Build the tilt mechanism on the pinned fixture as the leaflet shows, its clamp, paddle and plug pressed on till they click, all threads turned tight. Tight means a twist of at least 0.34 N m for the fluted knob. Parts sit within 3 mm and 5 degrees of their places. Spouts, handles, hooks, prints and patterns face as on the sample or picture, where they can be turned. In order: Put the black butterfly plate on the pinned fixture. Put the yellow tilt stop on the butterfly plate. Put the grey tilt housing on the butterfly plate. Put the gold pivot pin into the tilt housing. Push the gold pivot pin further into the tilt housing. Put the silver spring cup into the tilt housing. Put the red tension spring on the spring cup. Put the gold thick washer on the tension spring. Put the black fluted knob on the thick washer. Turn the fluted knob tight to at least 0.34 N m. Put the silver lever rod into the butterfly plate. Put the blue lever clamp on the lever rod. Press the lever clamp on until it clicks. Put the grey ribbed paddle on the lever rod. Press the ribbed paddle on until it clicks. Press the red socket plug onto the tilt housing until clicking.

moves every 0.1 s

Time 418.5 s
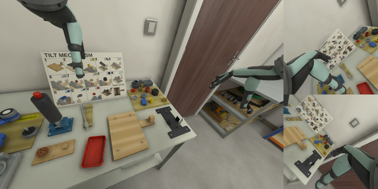C540 R574544309500600500458500591081t513490603i518589604m503590605e633541251 L468528303500600500542500409081t513510603i518411604m503410605e416496239 E475525

R499498498 L499499498
R498499499500499500500
R493502502500496501500
R484506505499492502500e497505517 L500498499
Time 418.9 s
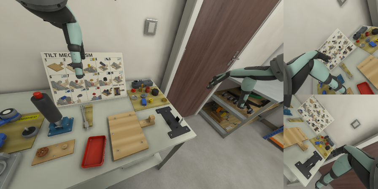C540 R572545310499600499454500589081t513490603i518589604m503590605e633541252 L468528303500600500542500409081t513510603i518411604m503410605e416496239 E475525

R473510508498487503500e495507526
R463513510498482503500e492505532
R457514509499480502500e490503534
R455512507500479502500e487499534
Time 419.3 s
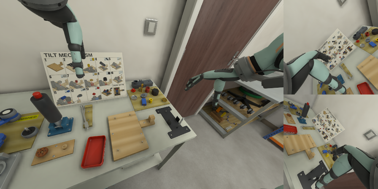C540 R555552314496600496432501573081t513490603i518589604m503590605e629543265 L468528303500600500542500409081t513510603i518411604m503410605e416496239 E475525

R457510505502480500500e485495532
R461508503503483499500e485491527
R468507501503486499500e487488519
R478505501503489499500e490490513
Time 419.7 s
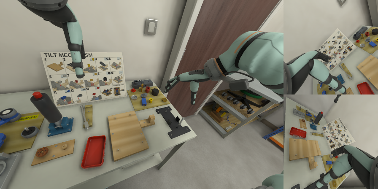C540 R540556316499600498416500555081t513490603i518589604m503590605e623539277 L468528302500600500542500409081t513510603i518411604m503410605e416496239 E475525

R487502500502493499500e493493508
R494500499e496496504
R498499499
hold
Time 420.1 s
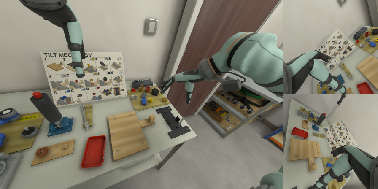C540 R537556317500600499414500551081t513490603i518589604m503590605e621537279 L468527302500600500542500409081t513510603i518411604m503410605e416496239 E475525

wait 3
R499498498
R499497497
hold
hold
R500498498
hold
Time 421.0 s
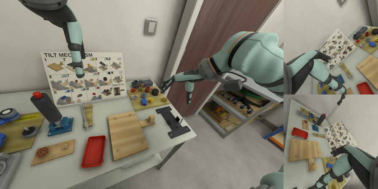C540 R537556316500600499414500551081t513490603i518589604m503590605e621537279 L468527302500600500542500409081t513510603i518411604m503410605e416496239 E475525

Ri501500500
Ri502500500m501500500
Rm502500500
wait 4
R504502502501495500500 L497504496500504500500
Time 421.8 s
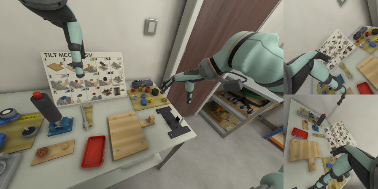C540 R537556316500600500413500550081t513490603i520589604m505590605e621537279 L468528302500600500541500409081t513510603i518411604m503410605e416496239 E475525

R510508506501490500500 L495511495500509500500
R513517509500486500500 L494519494500513500500
R515525510500483500500 L494524493500516500500
R516528510500482500500 L494526493500517500500
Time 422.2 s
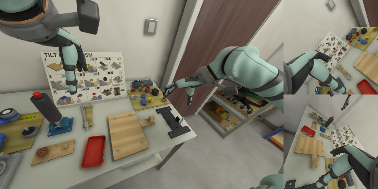C540 R544566321499600500404499529081t513490603i520589604m505590605e624544278 L465537300500600500520500402081t513510603i518411604m503410605e407503239 E475525

R516529510500482499500 L493527493500517500500
R515530510501481499500 L493527493500517499500
R514530509501481500500 L494527493500518499500
R514530509501482500500 L494527493500518500500
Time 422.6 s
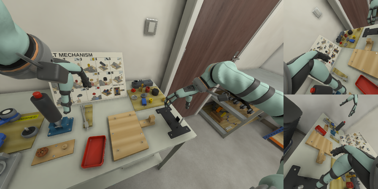C540 R551580326499600500400499500081t513490603i520589604m505590605e625549277 L463550298500600501493501400081t513510603i518411604m503410605e397516239 E475525

R514530509501482499500 L494527494500517500500
R514531509501482499500 L494527494499517500500
R514531508501482500500 L493527494499517500500
R514531508501481500500e493509514 L494527494500517500500
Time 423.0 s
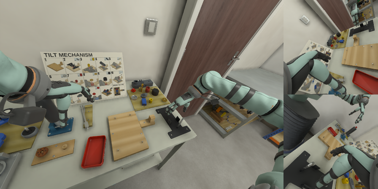C540 R557595330499600500404499472081t513490603i520589604m505590605e623549281 L460563295500600500467500406081t513510603i518411604m503410605e389530238 E475525

R512530507501482499500 L494527493500517500500
R508526504500485499500e492524513 L494527493500517500500
R505519501500489499500 L494526494500517499500e491532493
R502510499501494499500 L495527493499517499500e492533494
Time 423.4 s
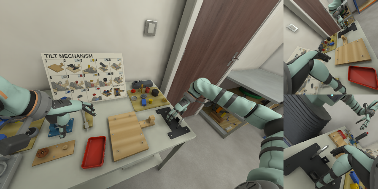C540 R560607333500600500412500453081t513490603i520589604m505590605e620558286 L458576293500600500443500418081t513510603i518411604m503410605e383544235 E475525

R500502499501498500500 L494528494500517500500e494531495
L494526495500518500500
L495526494500517500500
L496522495500514500500
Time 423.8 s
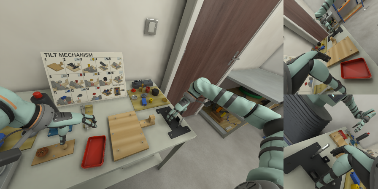C540 R560606333499600501412500452081t513490603i520589604m505590605e620559286 L456588291501600500424501435081t513510603i518411604m503410605e381555231 E475525

L497516496500510501500
L499508497500506500500
L500501498500502500500
L500498499
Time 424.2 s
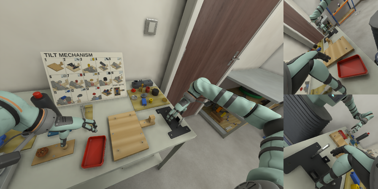C540 R560606333499600501412500452081t513490603i520589604m505590605e620559286 L455591290500600500419500441081t513510603i518411604m503410605e381559231 E475525

hold
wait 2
L499498498
L499497498
hold
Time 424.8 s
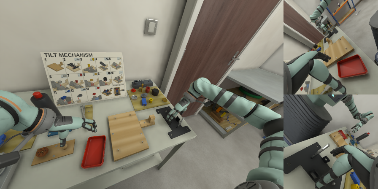C540 R560606333499600501412500452081t513490603i520589604m505590605e620559286 L455591290500600500419500441081t513510603i518411604m503410605e381559231 E475525

hold
L500499498
hold
R500503498t500505501i500492501m500494500
R501511498500500499500t500511501i500486501m500489500
R501516498t500512501i500487501m500488500
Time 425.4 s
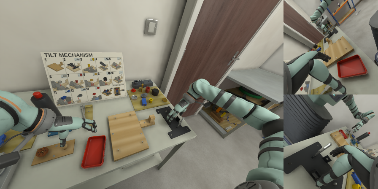C540 R561609333500600500412500452075t513495604i520581606m505584605e620560286 L455591290500600500419500441081t513510603i518411604m503410605e381559231 E475525

R500517498t500512500i500489500m500488500
R500515498t500503500i501500500
R501512498t500515501i500493501m500496500
R501509499t501532498i499485500m500490499
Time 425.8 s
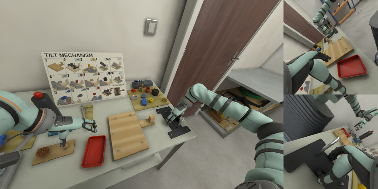C540 R561615333500600501412500452065t513499604i520577605m505575605e620565286 L455591290500600500419500441081t513510603i518411604m503410605e381559231 E475525

Rt503544493i498478499m500484497
R500504499499500500500
Rt503545491i499477498m500481497
hold
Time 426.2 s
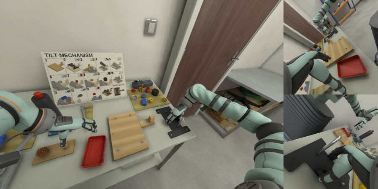C540 R560615333500600500412500453062t513501605i520576605m506575605e619565287 L455591291500600500419500441081t513510603i518411604m503410605e381559231 E475525

hold
R500498499
R500492498
R499484498
R495475496
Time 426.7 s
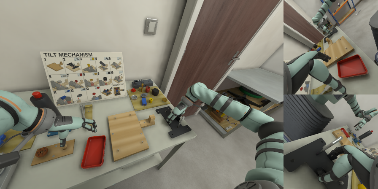C540 R560613332500600500412500453062t513502605i521577605m506576605e620562285 L455591290500600500419500441081t513510603i518411604m503410605e381559230 E475525

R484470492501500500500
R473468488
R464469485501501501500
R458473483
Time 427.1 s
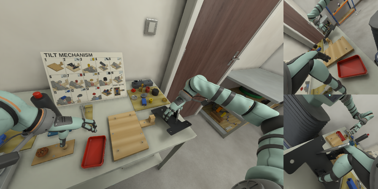C540 R549600328500600501412501453061t512502605i521576605m506576605e618557288 L455591290500600500419500441081t513510603i518411604m503410605e381559230 E475525

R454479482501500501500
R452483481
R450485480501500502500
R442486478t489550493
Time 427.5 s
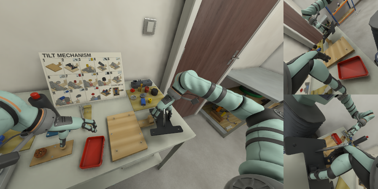C540 R530594321503600503411504455059t540492600i519566606m505561604e609559297 L454591290499600500419499441081t513510603i518411604m503410605e379559230 E475525

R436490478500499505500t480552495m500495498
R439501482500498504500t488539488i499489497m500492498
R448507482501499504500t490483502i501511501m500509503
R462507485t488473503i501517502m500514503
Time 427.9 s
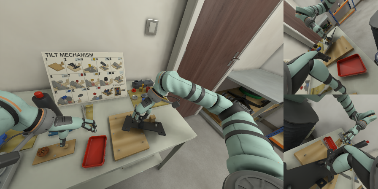C540 R508593313500600504411502454005t518536599i519553603m505555602e596566309 L455591290500600500419500441081t513510603i518411604m503410605e382559230 E475525

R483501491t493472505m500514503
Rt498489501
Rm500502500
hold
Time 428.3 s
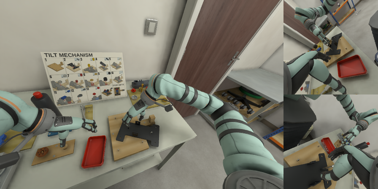C540 R502594311498600505411501454046t512510604i520569605m505569605e592568311 L455591290500600500419500441081t513510603i518411604m503410605e381559231 E475525

hold
R500494499t500495500i500505500m500505500
R500487498t500489500i500511500m500511500
R501479498t500484500i500515500m500515500
